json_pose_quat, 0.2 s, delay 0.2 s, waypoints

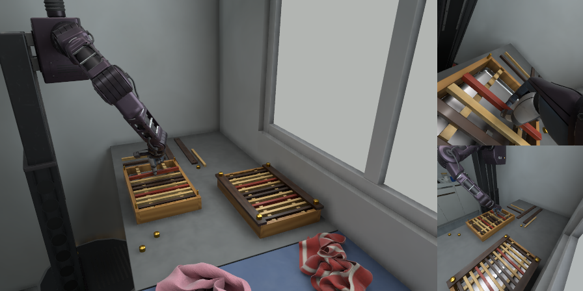R 271 -276 63, 5 4 -100, 15 99 4, 0, tips 13 29 105, 13 48 105, 5 37 55, -8 33 50, -17 32 46. Base. Camera -52 -1330 614, 47 80 -38, 86 -51 -1
{"arm": {"position": [0.271, -0.276, 0.063], "rotation": [0.023, 0.076, 0.997, 0.020], "gripper": 0.000, "thumb": [0.013, 0.029, 0.105], "index": [0.013, 0.048, 0.105], "middle": [0.005, 0.037, 0.055], "ring": [-0.008, 0.033, 0.050], "little": [-0.017, 0.032, 0.046]}, "base": [0.000, 0.000, 0.000]}

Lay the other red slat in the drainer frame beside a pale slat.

{"arm": {"position": [0.272, -0.274, 0.053], "rotation": [0.008, 0.076, 0.997, 0.020], "thumb": [0.015, 0.042, 0.101], "index": [0.015, 0.036, 0.102], "ring": [-0.008, 0.033, 0.049], "little": [-0.017, 0.033, 0.045]}}
